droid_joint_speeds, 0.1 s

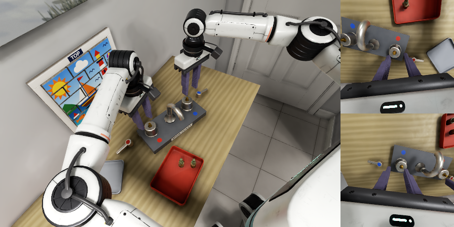R joints 104 3 -102 48 110 -90 33, 581 -35 123, -1 5 -100, -18 98 5, 44. L joints 100 31 -92 74 -81 94 -107, 552 186 118, 0 -3 -100, -50 87 -3, 44. Torso joints 334. Base. Camera 174 281 660, 52 -28 -81, -54 -84 -6

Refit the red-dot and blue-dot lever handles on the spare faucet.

[-0.21, 0.40, 0.20, 0.19, -0.11, 0.16, -2.28, 0.66, 0.02, 0.39, -0.25, 0.06, 0.22, -0.34, 1.37, 0.66, -0.007, 0.000, 0.000, 0.00]
